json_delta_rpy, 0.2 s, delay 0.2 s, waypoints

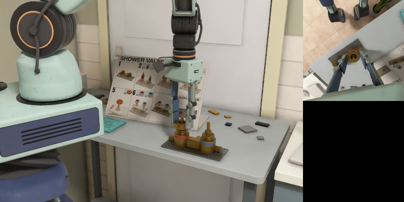R 406 1 89, -1 0 -100, -11 99 1, 46. Base. Camera -193 -702 450, 54 78 -31, 82 -57 -1

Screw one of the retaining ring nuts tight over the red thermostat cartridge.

{"arm": {"position": {"x": -0.6, "y": 0.4, "z": -12.1}, "rotation": {"roll": 0.0, "pitch": -0.1, "yaw": 0.0}, "grip": 0.29}, "base": {"forward": -0.2, "left": 0.0, "turn_left": 0.0}}
